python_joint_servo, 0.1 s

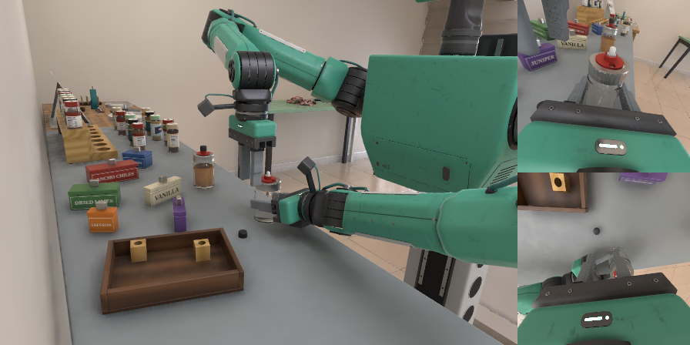R joints 119 39 -114 119 -73 75 77, 484 -150 124, 0 0 -100, -6 -100 0, 35. L joints 84 18 -115 119 -35 -24 -67, 416 -180 46, 14 -97 -21, -99 -15 0, 58. Torso joints 594. Base. Camera 857 414 355, -55 -78 -31, -82 56 3
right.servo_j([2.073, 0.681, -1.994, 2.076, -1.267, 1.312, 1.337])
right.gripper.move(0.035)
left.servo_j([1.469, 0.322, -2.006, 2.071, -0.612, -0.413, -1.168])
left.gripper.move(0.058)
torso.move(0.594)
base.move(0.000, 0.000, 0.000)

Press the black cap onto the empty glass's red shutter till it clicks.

right.servo_j([1.992, 0.644, -2.009, 2.024, -1.341, 1.268, 1.232])
left.servo_j([1.467, 0.324, -2.005, 2.071, -0.615, -0.413, -1.169])
left.gripper.move(0.052)
